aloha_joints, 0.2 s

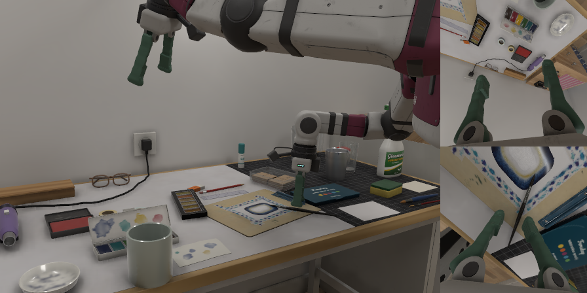R joints -4 52 102 -128 90 11, 319 -368 796, 6 2 -100, -4 -100 -2, 36. L joints 92 3 38 -157 101 -156, 603 -48 1141, 33 -21 -92, 9 98 -18, 100. Torso joints 750. Camera 258 682 1169, 26 -94 -22, -96 -27 2
[1.607, 0.060, 0.663, -2.742, 1.761, -2.728, 1.00, -0.073, 0.902, 1.777, -2.233, 1.570, 0.185, 0.36, 0.750]

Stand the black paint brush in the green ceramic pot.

[1.607, 0.060, 0.662, -2.742, 1.761, -2.728, 1.00, -0.076, 0.911, 1.745, -2.236, 1.581, 0.178, 0.36, 0.750]
